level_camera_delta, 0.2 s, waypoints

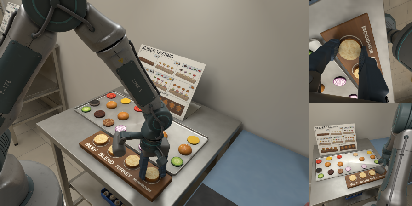R 1 611 519, -11 99 -3, -96 -12 -23, 53. Base. Camera 648, 3 52 85, 100 -6 0

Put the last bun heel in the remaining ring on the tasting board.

R499502500501501499510 B500500500
